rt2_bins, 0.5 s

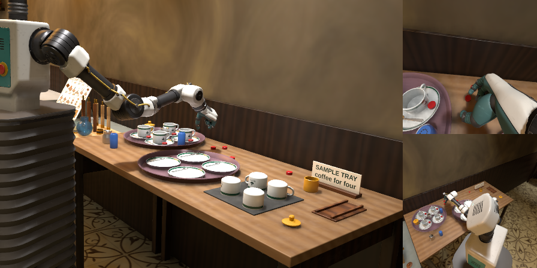R 679 -402 912, 30 36 -88, 77 -63 0, 27, tips 15 18 124, 15 76 125, 6 44 74, -10 40 66, -22 39 60. Base. Camera -1084 -1320 1320, 86 46 -22, 48 -88 5

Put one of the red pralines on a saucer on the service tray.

0 128 130 129 128 128 128 184 128 128 128 128 128 128 128 128 128 128 128 128 128 128 128 125 96 138
